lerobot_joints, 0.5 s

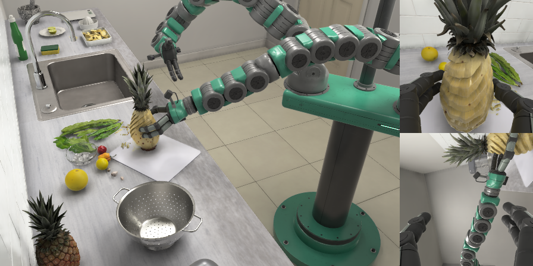R joints 64 18 16 20 53 38 52, 437 -611 1045, 72 67 16, 2 20 -98, 118, tips 0 -68 146, 12 67 147, -12 67 147. L joints -55 24 2 12 -2 -3 90, 675 -583 920, 58 -74 -34, -78 -62 -1, 73, tips 0 47 145, 12 -41 147, -12 -46 147. Camera 1517 99 1645, -71 -40 -58, -48 87 -1
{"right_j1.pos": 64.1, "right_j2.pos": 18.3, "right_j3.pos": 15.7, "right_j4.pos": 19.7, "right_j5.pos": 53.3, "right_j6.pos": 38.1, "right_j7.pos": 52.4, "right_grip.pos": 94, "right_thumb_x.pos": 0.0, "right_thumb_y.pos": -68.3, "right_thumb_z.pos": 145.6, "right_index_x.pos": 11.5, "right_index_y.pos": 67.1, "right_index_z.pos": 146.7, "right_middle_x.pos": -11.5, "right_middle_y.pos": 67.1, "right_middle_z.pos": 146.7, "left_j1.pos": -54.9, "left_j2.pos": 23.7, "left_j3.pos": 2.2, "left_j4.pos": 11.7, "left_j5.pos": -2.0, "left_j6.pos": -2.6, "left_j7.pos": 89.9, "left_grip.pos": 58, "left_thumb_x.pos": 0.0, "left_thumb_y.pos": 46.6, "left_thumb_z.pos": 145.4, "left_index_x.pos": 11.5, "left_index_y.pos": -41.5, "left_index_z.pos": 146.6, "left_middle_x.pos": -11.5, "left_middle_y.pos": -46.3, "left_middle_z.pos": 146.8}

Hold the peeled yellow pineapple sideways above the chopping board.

{"right_j1.pos": 64.1, "right_j2.pos": 18.3, "right_j3.pos": 15.7, "right_j4.pos": 19.7, "right_j5.pos": 53.3, "right_j6.pos": 38.1, "right_j7.pos": 52.4, "right_grip.pos": 94, "right_thumb_x.pos": 0.0, "right_thumb_y.pos": -68.4, "right_thumb_z.pos": 145.6, "right_index_x.pos": 11.5, "right_index_y.pos": 67.1, "right_index_z.pos": 147.0, "right_middle_x.pos": -11.5, "right_middle_y.pos": 67.1, "right_middle_z.pos": 147.0, "left_j1.pos": -50.7, "left_j2.pos": 22.8, "left_j3.pos": -0.7, "left_j4.pos": 12.5, "left_j5.pos": -3.9, "left_j6.pos": -3.6, "left_j7.pos": 91.3, "left_grip.pos": 46, "left_thumb_x.pos": 0.0, "left_thumb_y.pos": 12.9, "left_thumb_z.pos": 138.7, "left_index_x.pos": 11.5, "left_index_y.pos": -12.7, "left_index_z.pos": 140.6, "left_middle_x.pos": -11.5, "left_middle_y.pos": -17.0, "left_middle_z.pos": 142.6}
